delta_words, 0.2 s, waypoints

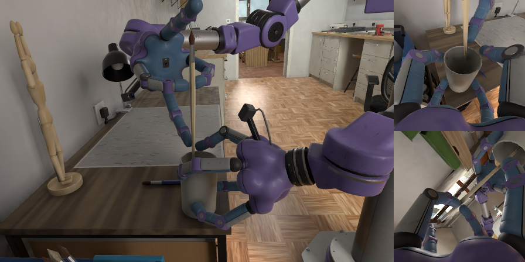R -15 96 425, 47 26 -84, 87 -1 49, 4, tips 0 -11 162, 121 0 174, 0 13 162, -127 0 173. L -9 287 420, -82 37 43, 9 -66 75, 105, tips 0 73 179, 51 0 178, 2 -52 178, -55 2 179. Camera 361, -2 39 92, 100 6 0

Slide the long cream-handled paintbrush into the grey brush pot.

R left 4 down 16 away 8 tipaway 5 tipleft 3 close 4t500502499i500500500m500496497r495500497 L right 0 cw 1 close 3t500501500i498500499m498503499r507498499
